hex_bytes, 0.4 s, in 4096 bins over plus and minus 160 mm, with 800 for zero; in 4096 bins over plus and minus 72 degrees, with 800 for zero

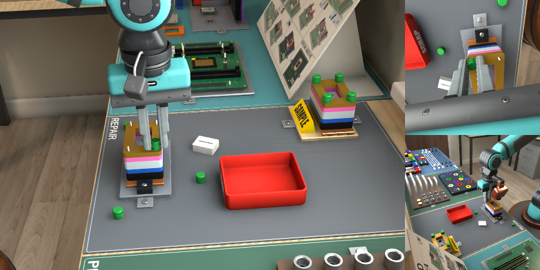R -85 423 641, 0 100 0, -99 0 -16, 14. Camera 506, -2 55 84, 100 3 0

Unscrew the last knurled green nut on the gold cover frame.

8058017FF8007FF2F0FFF
